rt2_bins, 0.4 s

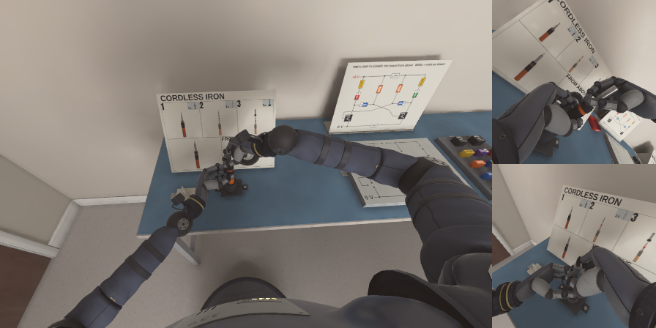R 499 -3 153, -16 53 -83, 96 27 -1, 0, tips 23 43 120, 21 50 122, 6 45 63, -10 42 56, -22 42 51. L 498 -9 112, 27 -96 0, -96 -27 -1, 18, tips 15 -30 124, 21 -63 126, 4 -63 125, -13 -64 121, -27 -60 109. Base. Head -8 53. Camera 124 -11 641, 60 -9 -80, -14 -99 0

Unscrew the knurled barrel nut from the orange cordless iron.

0 129 129 129 129 129 159 255 128 128 128 128 128 128 128 128 128 128 129 128 128 128 128 128 128 127 128 128 128 247 128 128 128 128 128 128 128 128 128 128 127 128 128 128 128 128 128 128 128 128
